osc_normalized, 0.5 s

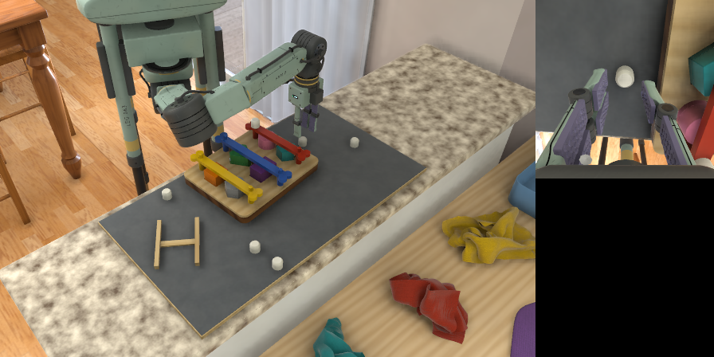R 406 332 73, 0 0 -100, 51 -86 0, 36. Base. Camera 1500 -88 954, -71 20 -68, 28 96 0

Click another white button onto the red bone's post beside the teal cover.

[-0.001, -0.004, -0.202, 0.000, 0.000, 0.000, 0.39, 0.000, 0.000, 0.000]
